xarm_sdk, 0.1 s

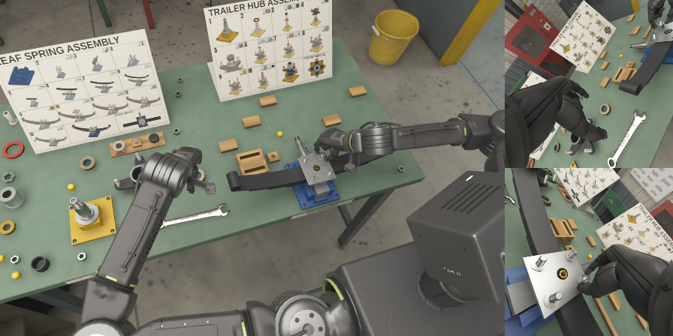R 480 -53 112, 5 4 -100, 86 51 7, 10, tips 14 24 105, 13 56 106, 6 38 61, -8 35 55, -18 34 50. L 452 310 233, 0 0 -100, -90 43 0, 45, tips 13 0 104, 13 -79 106, 6 -37 62, -8 -34 55, -18 -33 50. Base. Camera 41 323 988, 45 -17 -88, -30 -95 3
right.set_servo_cartesian([480.0, -53.4, 111.6, 176.1, -0.3, 121.0])
right.set_gripper_position(109)
right.move_thumb(13.7, 23.8, 104.9)
right.move_index(12.6, 56.0, 105.8)
right.move_middle(5.7, 37.5, 61.4)
right.move_ring(-8.0, 35.3, 55.2)
right.move_little(-17.6, 33.5, 49.8)
left.set_servo_cartesian([452.2, 310.2, 233.5, 179.9, -0.3, -115.3])
left.set_gripper_position(475)
left.move_thumb(12.8, 0.0, 104.4)
left.move_index(12.7, -78.7, 105.5)
left.move_middle(5.6, -36.5, 62.0)
left.move_ring(-8.0, -33.6, 55.1)
left.move_little(-17.7, -33.2, 49.7)
base.move(0.0, 0.0, 0.0)

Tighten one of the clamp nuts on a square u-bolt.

right.set_servo_cartesian([480.1, -53.3, 111.5, 176.2, -0.3, 121.0])
right.set_gripper_position(102)
right.move_thumb(2.6, 25.8, 104.9)
right.move_index(21.6, 55.0, 105.8)
right.move_middle(5.7, 37.5, 60.5)
right.move_ring(-8.0, 35.3, 55.4)
right.move_little(-17.4, 33.5, 49.9)
left.set_servo_cartesian([452.3, 310.3, 233.3, 179.9, -0.3, -115.3])
left.set_gripper_position(472)
left.move_thumb(12.8, -0.1, 104.4)
left.move_index(12.7, -78.9, 105.5)
left.move_middle(5.6, -36.4, 61.3)
left.move_ring(-8.1, -33.6, 54.4)
left.move_little(-17.5, -33.2, 49.8)
base.move(0.0, 0.1, 0.0)
